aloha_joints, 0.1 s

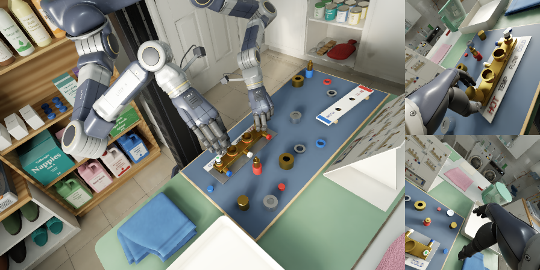R joints 42 68 -66 112 44 -99 51, 493 -153 301, 0 0 -100, 100 0 0, 96, tips 15 -12 123, 21 106 124, 4 106 125, -13 107 122, -28 104 102. L joints 64 53 -114 110 29 -52 32, 412 107 78, -1 0 -100, -85 53 1, 43, tips 15 -18 125, 24 -75 125, 6 -76 125, -10 -41 66, -21 -39 60. Torso joints 706. Base. Camera 894 -388 780, -62 33 -71, 64 73 -22
[1.120, 0.920, -1.990, 1.926, 0.501, -0.908, 0.556, 0.44, 0.015, -0.018, 0.125, 0.024, -0.075, 0.125, 0.006, -0.076, 0.125, -0.010, -0.041, 0.066, -0.021, -0.039, 0.060, 0.725, 1.186, -1.144, 1.958, 0.766, -1.724, 0.892, 1.00, 0.015, -0.012, 0.123, 0.021, 0.106, 0.124, 0.004, 0.106, 0.125, -0.013, 0.107, 0.122, -0.028, 0.104, 0.102, 0.706, 0.000, 0.000, 0.000]

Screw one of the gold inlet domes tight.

[1.124, 0.644, -1.946, 1.959, 0.096, -1.262, 0.915, 0.44, 0.015, -0.017, 0.124, 0.024, -0.075, 0.125, 0.006, -0.075, 0.126, -0.010, -0.041, 0.066, -0.022, -0.040, 0.059, 0.725, 1.185, -1.145, 1.957, 0.765, -1.722, 0.891, 1.00, 0.015, -0.012, 0.123, 0.021, 0.106, 0.124, 0.004, 0.106, 0.125, -0.013, 0.107, 0.122, -0.028, 0.104, 0.102, 0.706, 0.000, 0.000, 0.000]
